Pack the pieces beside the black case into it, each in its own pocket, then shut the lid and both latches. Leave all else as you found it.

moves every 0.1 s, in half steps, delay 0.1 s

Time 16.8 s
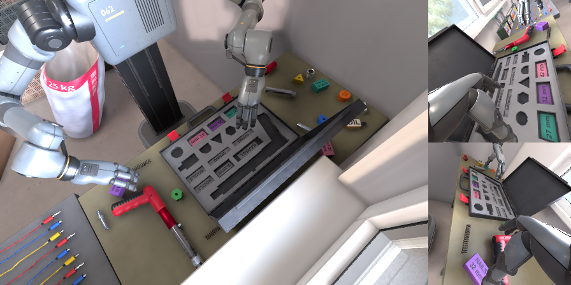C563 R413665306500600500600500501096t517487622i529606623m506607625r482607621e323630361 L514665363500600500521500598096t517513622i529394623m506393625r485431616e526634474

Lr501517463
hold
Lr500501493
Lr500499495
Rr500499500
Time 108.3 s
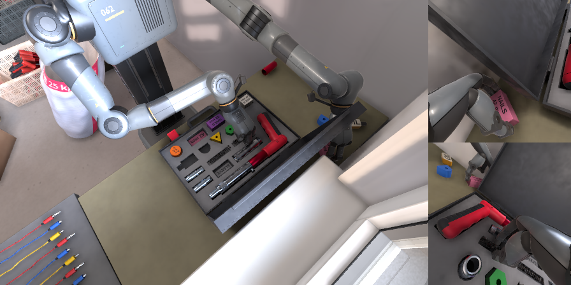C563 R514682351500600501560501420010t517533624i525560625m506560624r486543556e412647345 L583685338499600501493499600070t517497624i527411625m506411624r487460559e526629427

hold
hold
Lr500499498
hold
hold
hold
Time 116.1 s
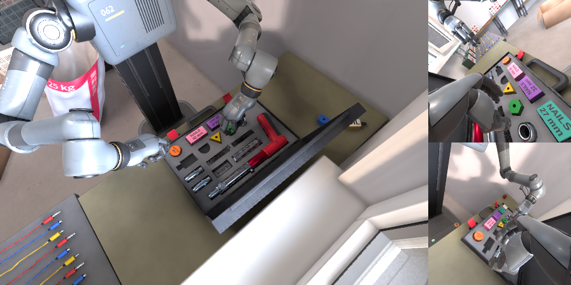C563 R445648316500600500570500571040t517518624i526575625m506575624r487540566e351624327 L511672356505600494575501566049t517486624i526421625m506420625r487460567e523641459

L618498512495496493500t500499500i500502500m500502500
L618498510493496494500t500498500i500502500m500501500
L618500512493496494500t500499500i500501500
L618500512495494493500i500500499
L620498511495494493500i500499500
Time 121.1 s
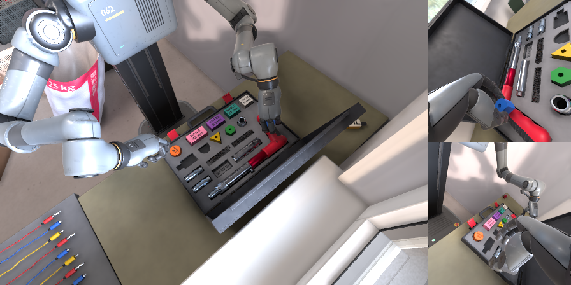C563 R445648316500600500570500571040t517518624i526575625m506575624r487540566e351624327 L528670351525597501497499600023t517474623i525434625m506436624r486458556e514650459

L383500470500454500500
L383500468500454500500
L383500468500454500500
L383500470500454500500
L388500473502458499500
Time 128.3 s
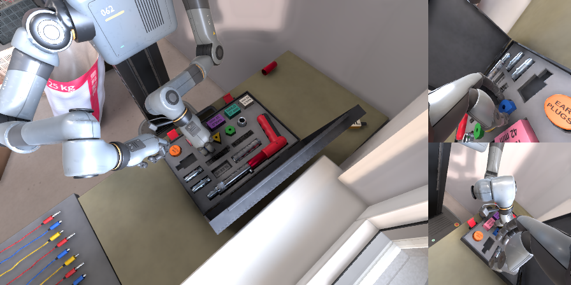C563 R445648316500600500570500571040t517518624i526575625m506575624r487540566e351624327 L478680339519597516435500576031t517478624i526430624m506432624r487458557e484660430

L511458513501510502500t500506500i501493500m500492500r500502506
L526456528499520503500m500493500r500501506
L545470549497536503500r500501505e557504568
L563488568498550505500
L574498581498558505500r500500502
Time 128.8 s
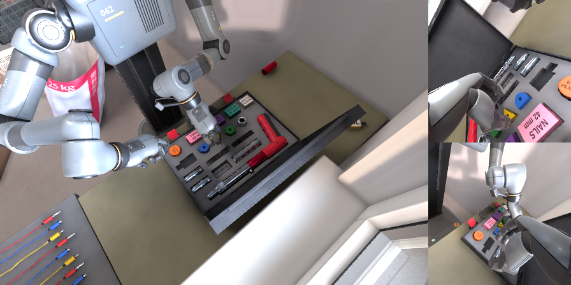C563 R445649315500600500570500571040t517518624i526575625m506575624r487540566e351624327 L487672349520598510458500591045t517484624i526423624m506423624r487460565e495660444

L576500584498562505500
L572498579500560504500r500500501
L564498570500552504500
L546498551501538504500
L527500530501524504500
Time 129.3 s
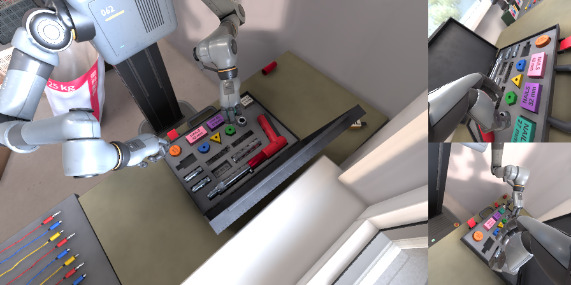C563 R445648316500600500570500571040t517518624i526575625m506575624r487540566e351624327 L505671368518598499507500600045t517484624i526423624m506422624r487460567e509650477

L511502513501510502500
L503504503
hold
L500502500
hold
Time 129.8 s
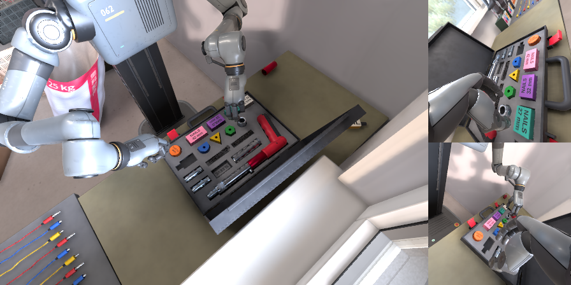C563 R445648316500600500570500571040t517518624i526575625m506575624r487540566e351624327 L506672370517599498511500599045t517484624i526423624m506422624r487460567e510648480

hold
Le490508497
Le467528491
Le447540486
Le441542482
Le440538478
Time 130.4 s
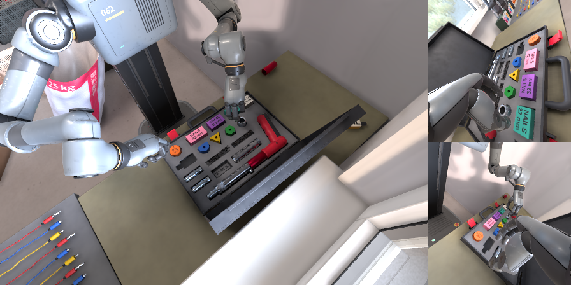C563 R445648316500600500570500571040t517518624i526575625m506575624r487540566e351624327 L506672370516599498511500599045t517484624i526423624m506422624r487460567e500656477

Le443532479
hold
Le489506494
hold
hold
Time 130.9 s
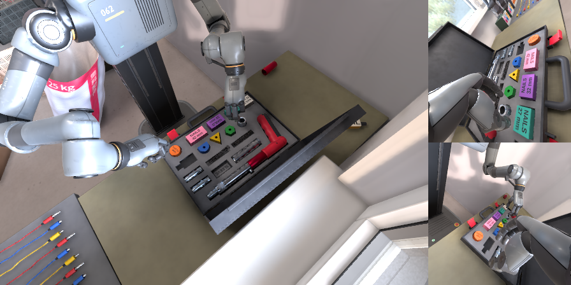C563 R445649316500600500570500571040t517518624i526575625m506575624r487540566e351624327 L506672370517599498511500599045t517484624i526423624m506422624r487460567e492660474

hold
R499500496500506500500 L513500499i500499500
R497500493500514500500 L532500498499500498500
R496500489500526500500 L559500496499500496500
R493500483500538500500 L584500495500498496500
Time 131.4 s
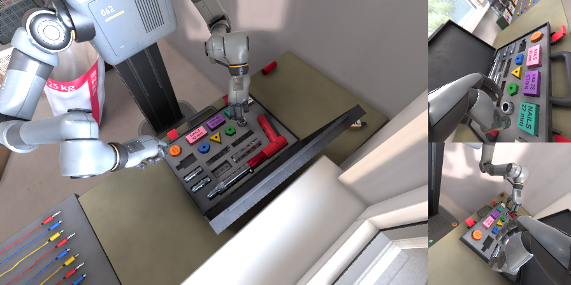C563 R444649314500600500578500563040t517518624i526575625m506575624r487540566e348624328 L513672369518598498511500599046t517484624i526422624m506422624r487460567e495659473

R491500478500550500500 L605498494500498494500
R489500476500556500500 L619498490500498494500
R489502476500558500500 L623500491500498494500
R491510476500558500500 L623500491499498492500
R491522476499556498500 L623498491499496492500
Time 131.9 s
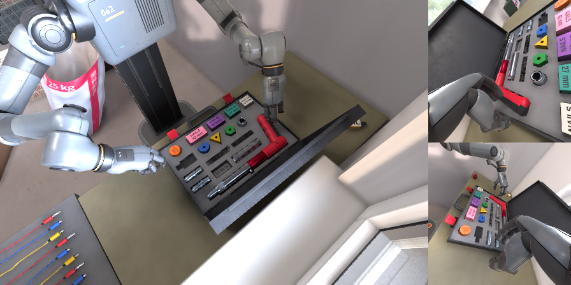C563 R442650307500600501599500516040t517518624i526575625m506575624r487540566e339623335 L545672367524597498510499600046t517484624i526422624m506422624r487460567e507654468

R489534476497556499500 L621498492499496492500e539478468
R489544478498552501500 L621498492499498492500
R493546481500544500500 L623500491499498492500
R495534487500530500500 L623500491499498492500
R497522493500518500500 L623500491499498492500
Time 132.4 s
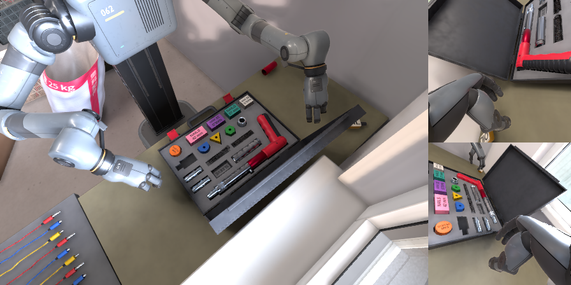C563 R439660302500600500596500472040t517518624i526575625m506575624r487540566e334626342 L579672364530596498507499600046t517484624i526422624m506422624r487460567e519645458

R499510496500508500500 L621500492499498492500
L619500492499496492500
L609504492
L594506494500498494500
L566512494
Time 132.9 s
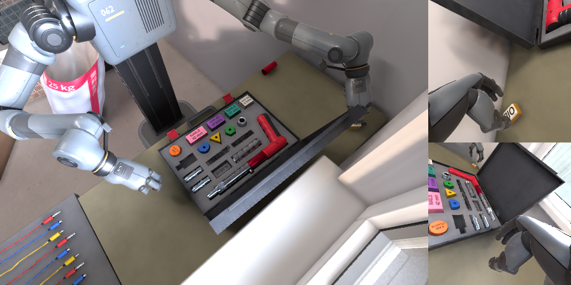C563 R439661301500600500595500469040t517518624i526575625m506575624r487540566e334627342 L610672362534594498505500600046t517484624i526422624m506422624r487460567e530631442

L541516495500500496500
L518512497500500496500
L504506500
hold
hold
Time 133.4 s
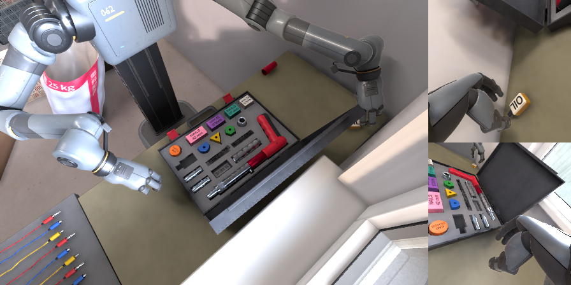C563 R439661301500600500595500469040t517518624i526575625m506575624r487540566e334627342 L616675362536593499505500600046t517484624i526422624m506422624r487460567e531627437

hold
hold
L490512497
L483526496500498500500
L486536497
L493540498t500497500i500502500m500502500
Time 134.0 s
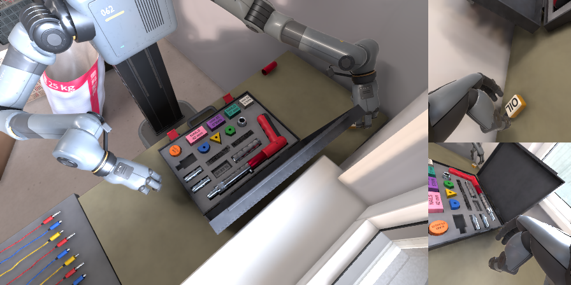C563 R439661301500600500595500469040t517518624i526575625m506575624r487540566e334627342 L613680361537593499504500600046t517484624i526422624m506422624r487460567e529630438

L497534499t500495500i500505500m500505500
L500526500t500495500
L500516500t500495500i500505500m500504500
L500508500t500496500i500504500m500504500
Lt500496500i500504500m500504500
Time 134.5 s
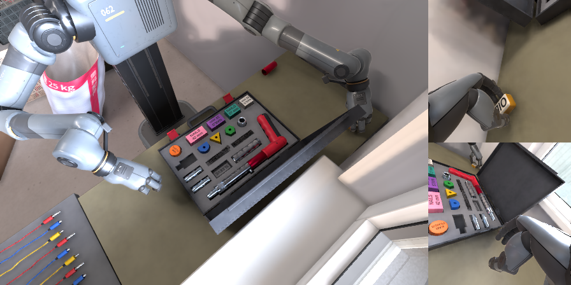C563 R439661301500600500595500469040t517518624i526575625m506575624r487540566e334627342 L613686361537593499504500600033t517478624i526429624m506429624r487460567e528631437

L500502500t500495500i500504500m500504500
Lt500500499i500504500m500502500
Lt500496499i500501500
L500504500t501490498i500503499m500503499r500500498
Lt501484497i500505499m500505498r500500497
Lm500506498r500500497
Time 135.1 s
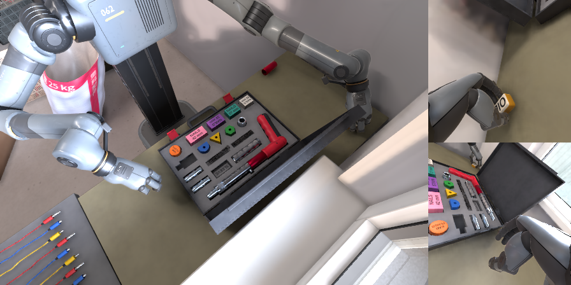C563 R439661301500600500595500469040t517518624i526575625m506575624r487540566e334627342 L613686361537593499504500600028t516475623i526431625m506431624r487460565e528631436

Lt502485497i499507499m500507498r500500497
L500498500r500500497
L500488500i499507498r500500497
L501472502r500500497
L497444508500504500500
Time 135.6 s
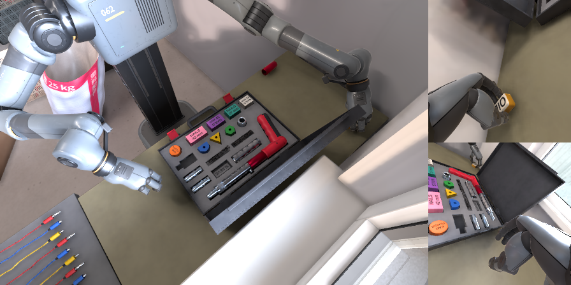C563 R439661301500600500595500469040t517518624i526575625m506575624r487540566e334627342 L613684361537593499504500600027t517475624i526431625m506431624r487460560e528631437

L485428517500510500500r500499497
L463436527500520500500
L438458535500532500500
L408480529500544500500r500499499
L386496516500552500500
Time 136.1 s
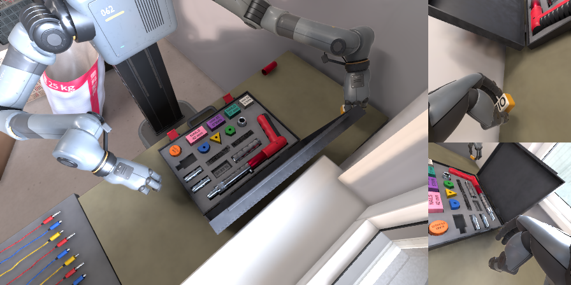C563 R439661301500600500595500469040t517518624i526575625m506575624r487540566e334627342 L600670367536593490527500596027t517475624i526431625m506431624r487459557e528636453

L376502501501556502500
L374500491501558502500
L375502482501558502500
L375502478501558502500
L378502472501556502500
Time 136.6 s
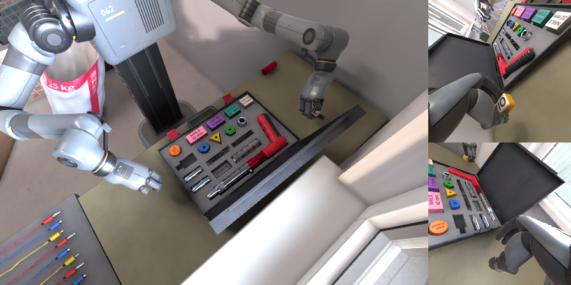C563 R439661301500600500595500469040t517518624i526575625m506575624r487540566e334627342 L566670364526593474572499569027t517475624i526431625m506431624r487458557e523641461

L378502468501556502500
L379500465499558503500
L379500464499558503500
L380500463501558502500
L382500460501556502500
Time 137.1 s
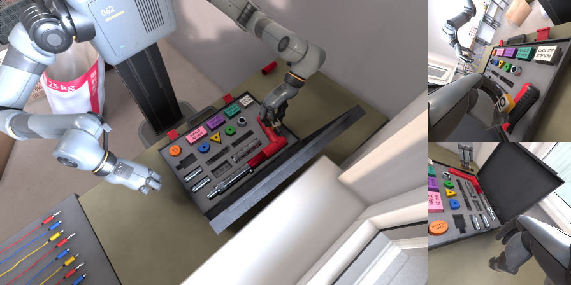C563 R439661301500600500595500469040t517518624i526575625m506575624r487540566e334627342 L533670355509593464597500523027t517475624i526431625m506431624r487458557e522642454

L381500458501556502500e490504435
L383500458500556500500e487502428
L385500457500556500500
L385500457501556502500
L386498454501556502500
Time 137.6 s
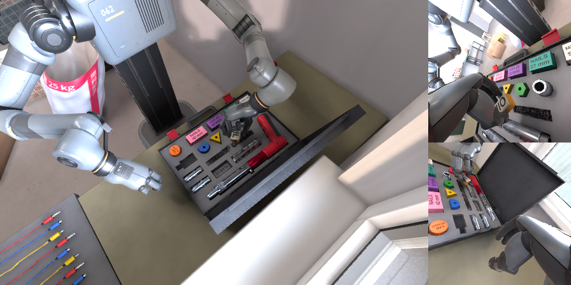C563 R439661301500600500595500469040t517518624i526575625m506575624r487540566e334627342 L500670343489593465595500470027t517475624i526431625m506431624r487458557e519642434

L385498452500556500500e478472405
L385500452500556500500e476460404
L389500453500552500500e469450403
L408504461499544503500e467452416
L430510469499534503500e469458432
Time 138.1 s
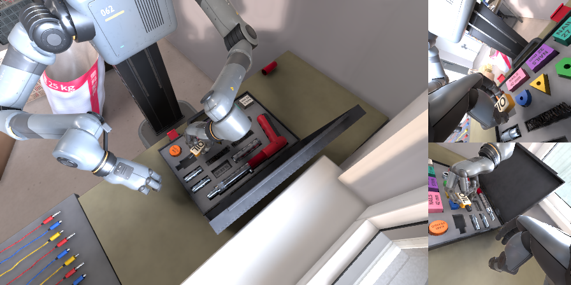C563 R439661301500600500595500469040t517518624i526575625m506575624r487540566e334627342 L469671331473593475569501428027t517475624i526431625m506431624r487458557e511631408

L456524481500522500500e479468457
L479536491500510500500e491478478
L495534498e499490492
L500520500498500501500e504494499
L502512499
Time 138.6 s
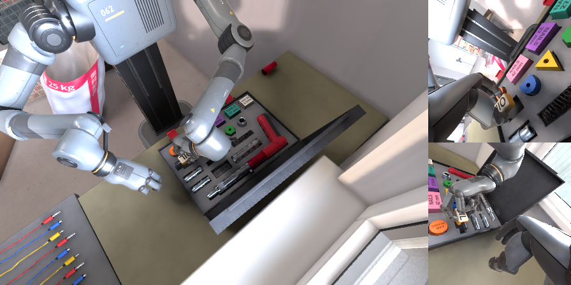C563 R439661301500600500595500469040t517518624i526575625m506575624r487540566e334627342 L463678328470593478561501421027t517475624i526431625m506431624r487458557e508625402

hold
hold
hold
L501500502
hold
hold
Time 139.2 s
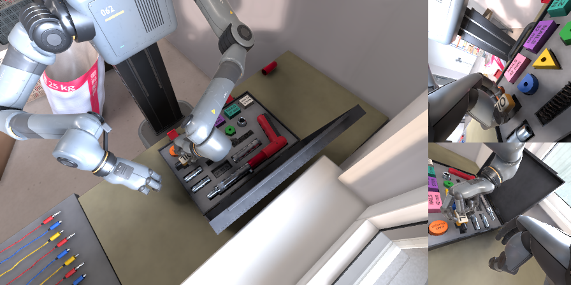C563 R439661301500600500595500469040t517518624i526575625m506575624r487540566e334627342 L463679328470593478561501421027t517475624i526431625m506431624r487458557e508625402

hold
L500502500500502500500
L501506497500504500500e499488492
L501510497e503484490
L504512499e502490495
L503512501e499500498
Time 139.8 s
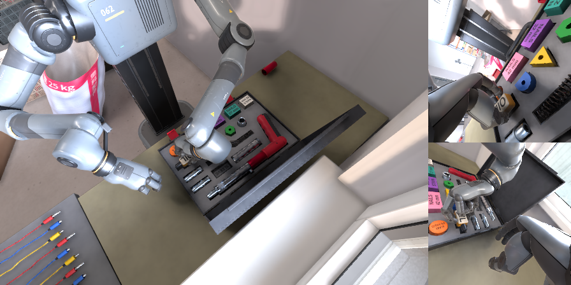C563 R439661301500600500595500469040t517518624i526575625m506575624r487540566e334627342 L464681328469593479559501420027t517475624i526431625m506431624r487458557e508623401

L500510500e499500498
Le499500498
L500500500
hold
hold
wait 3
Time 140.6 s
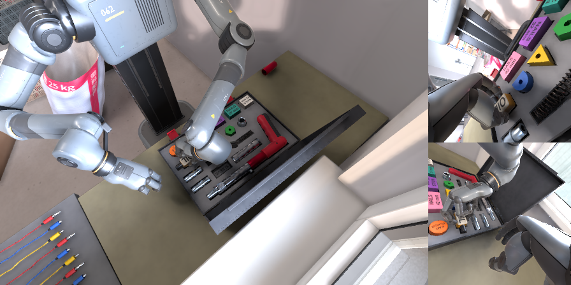C563 R439661301500600500595500469040t517518624i526575625m506575624r487540566e334627342 L464683328469593479559501420027t517475624i526431624m506431624r487458557e508623400

Lt501487497r500499500
L500498500t501494499i500503499m500503499
Lt500501500i500499500m500499500r500501500
L500496500i500499500r500501500
L500492500t500501500i500498500m500498500
L500488500t500502500i500498500m500498500
Lt500504500i500496500m500496500
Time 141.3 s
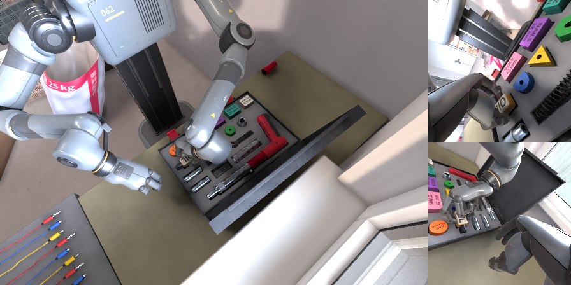C563 R439661301500600500595500469040t517518624i526575625m506575624r487540566e334627342 L464681328470593479560501420032t517477624i526428624m506429625r487458557e509623401

Lt500505500r500501504
Lt500503500i500498500r500502506
Lr500501507
L500498500r500500506
R500492500e501496502 L500490500e500492500
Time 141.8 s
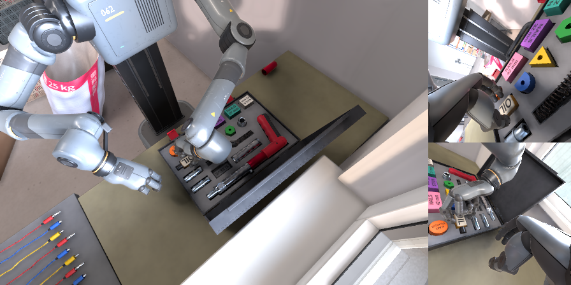C563 R439661301500600500595500469040t517518624i526575625m506575624r487540566e334627342 L464681328470593479559501420039t517481624i526425624m506425625r487460564e509623400

R500478500e501482502 L500478500e500478500
R501464502e501466502 L501464502r500500501e500464500
R501452502e500456500 L499454503e500456500
R501444502e499452498 L499446503e502452499
R500448500e499454498 L500448500e502454499
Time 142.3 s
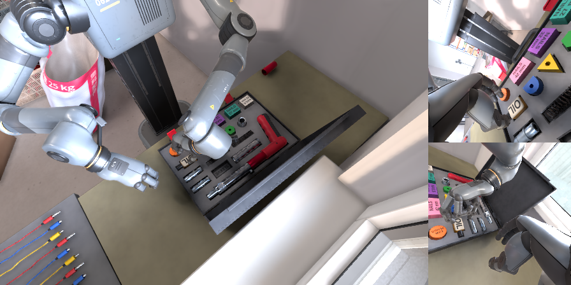C563 R439650301500600500595500469040t517518624i526575625m506575624r487540566e334618342 L464670328469593479559501420039t517481624i526425624m506425625r487460567e509613401

R500458500e500458500 L500456500e500458500
R500458500e500458500 L500460500e500458500
R500458500e500458500 L500458500e500458500
R500458500e500458500 L500458500e500458500
R501458502e500458500 L500458500e500458500
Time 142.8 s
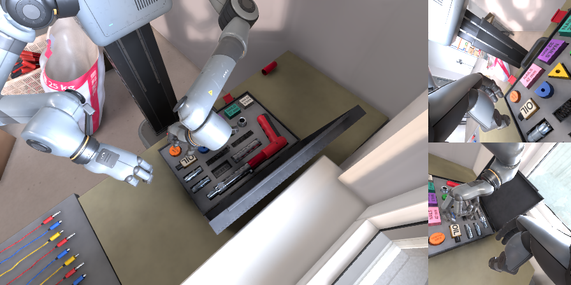C563 R439638301500600500595500469040t517518624i526575625m506575624r487540566e334606342 L464658328470593479560501420039t517481624i526425624m506425625r487460567e509601401

R501462502e499460503 L500462500e498460501
R500472500e500462504 L500472500e496464500
R500488500 L501488502e497480499
hold
L500500500
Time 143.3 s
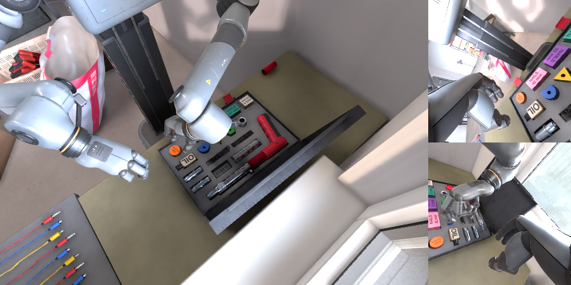C563 R439633302500600500595500469040t517518624i526575625m506575624r487540566e334599342 L464652328470593479559501420039t517481624i526425624m506425625r487460567e509594401

hold
hold
L505498509500492500500t500501500i500499500m500499500
L514498520501482497500t500503500i500497500m500497500
L531500535501464497500
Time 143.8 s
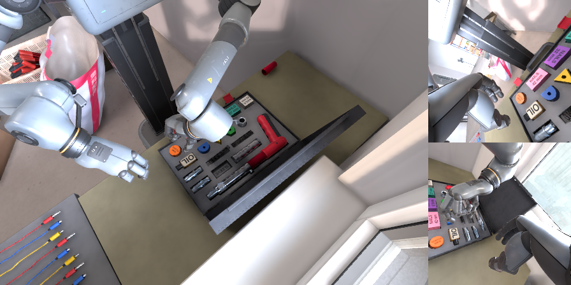C563 R439632301500600500595500469040t517518624i526575625m506575624r487540566e334599342 L465652330472593477565501424042t517482624i526424625m506424625r487460567e512595404

L545500549502450499500
R501498502 L555500560502440499500
L562498560502434499500
L563498557501434502500e551506626
L566500554499434503500
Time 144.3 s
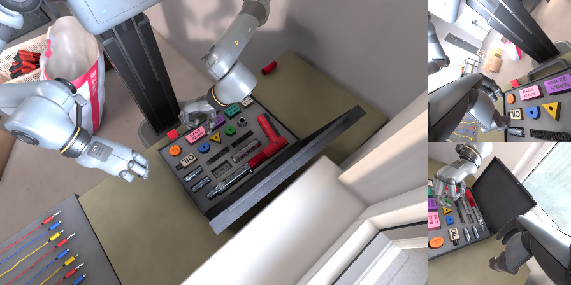C563 R439632302500600500595500469040t517518624i526575625m506575624r487540566e334599342 L481652344489594467596501471045t517484624i526423624m506422625r487460567e529601435

L569500550496436501500
L571500550494436500500
L570500548493438498500
L570502548493438498500
L571502545495438498500
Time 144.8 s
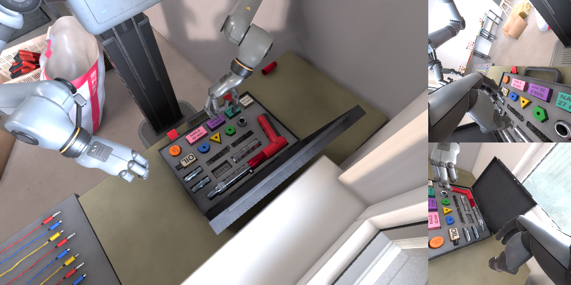C563 R439632302500600500595500469040t517518624i526575625m506575624r487540566e334599342 L501652358512592462595500531045t517484624i526423624m506422625r487460567e532597467

L571500543495442498500
L571500543496442500500
L569500546497442499500
L568500549500442500500
L567500551503444501500
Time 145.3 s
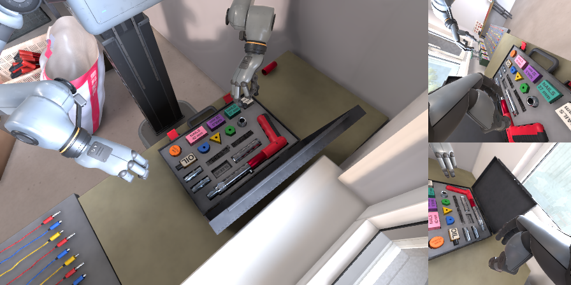C563 R439632301500600500595500469040t517518624i526575625m506575624r487540566e334599342 L521652371531591473564501577045t517484624i526423624m506422625r487460567e527594488

L567502556503444503500
L564502559504444505500e459512550
L559500563505446509500e459510548
L554500567504446511500
L549500571503448514500
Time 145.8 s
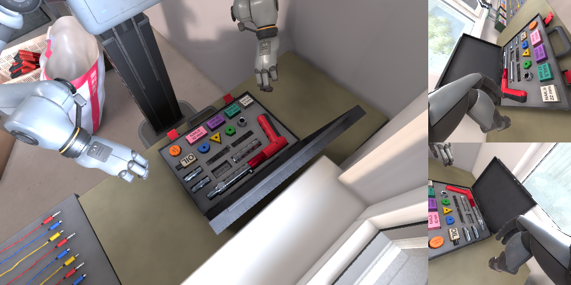C563 R439632301500600500595500469040t517518624i526575625m506575624r487540566e334599342 L538652388534594493518501598045t517484624i526423624m506422625r487460567e516595502

L543502578502448516500
L537504580500450517500
L532508582499450520500
L524522585497452520500
L519538587496454519500
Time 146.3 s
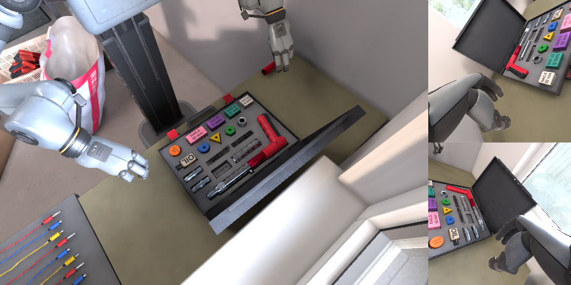C563 R439632301500600500595500469040t517518624i526575625m506575624r487540566e334599342 L547654410517598505471500596045t517484624i526423624m506422625r487460567e502594514

L515558589494454517500
L511570588493454516500
L506570581492460514500
L503562574494466511500
L499546554497474508500
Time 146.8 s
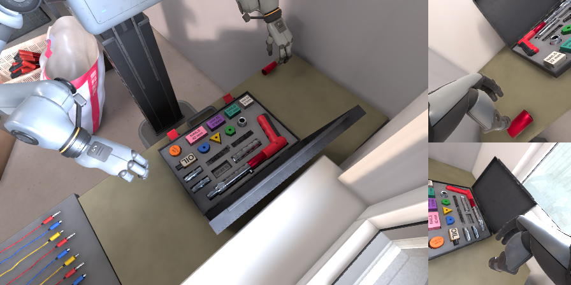C563 R439632302500600500595500469040t517518624i526575625m506575624r487540566e334599342 L549671433501600501436500577045t517484624i526423624m506422625r487460567e481600520

L500528532497484503500
L501512513498492501500
L500506504
hold
hold
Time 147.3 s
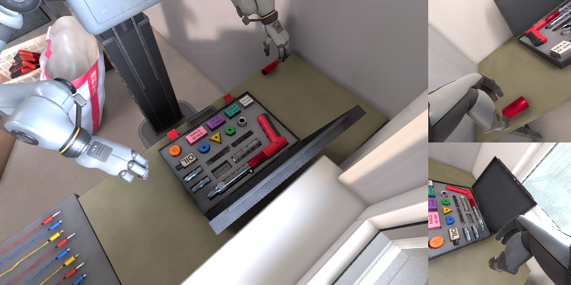C563 R439632301500600500595500469040t517518624i526575625m506575624r487540566e334599342 L548675437499600500431500572045t517484624i526423624m506422625r487460567e477602520

hold
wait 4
L494510490500502500500
L486524482
L487534484500502500500
L494536490
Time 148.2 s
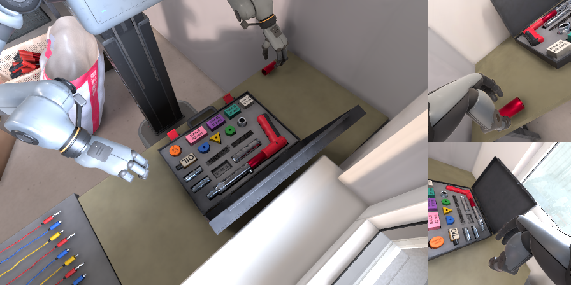C563 R439632301500600500595500469040t517518624i526575625m506575624r487540566e334599342 L546679434499600500431500573045t517484624i526423624m506422625r487460567e476605518

L497534497
L500526500t500496500i500502500m500503500
L500516500t500493500i500505500m500505500
L500508500m500505500
Lt500495500i500505500m500505500
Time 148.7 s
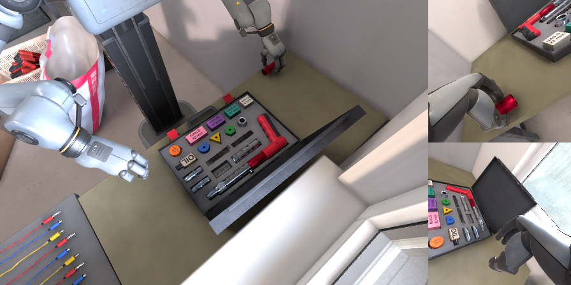C563 R439632301500600500595500469040t517518624i526575625m506575624r487540566e334599342 L546686434499600500432499573035t517478624i526427624m506427625r487460567e475608516

L500502500t500495500i500504500m500505500
Li500504500m500505500
L500502500t500495500i500504500m500505500
Lt500499499i500499500m500501499
Lt501494499i500501500m500502499r500500499
Lt501488497i500504499m500505498r500500497
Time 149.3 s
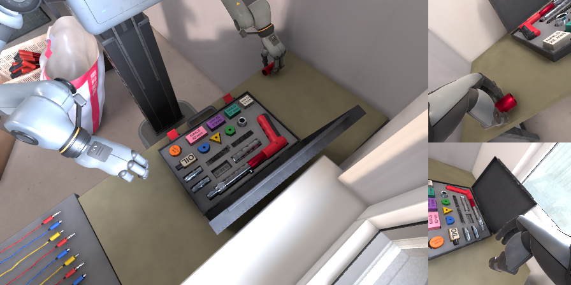C563 R439632301500600500595500469040t517518624i526575625m506575624r487540566e334599342 L546686434499600500432500573028t517475624i526430625m506431625r487460566e475609516

Lt501485496i499507498m500507497
Lr500500497
L500494500i499507499m500508498r500500497
L500484500r500500497
L500474500r500500497
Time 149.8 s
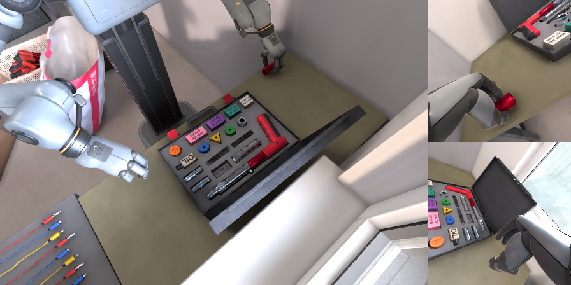C563 R439632301500600500595500469040t517518624i526575625m506575624r487540566e334599342 L546685434499600500432500573026t517473623i526431625m506431625r487460561e475608516

L499466498
L494448490r500499497
L487436473
L476448443500502500500
L463470416501504502500r500499499
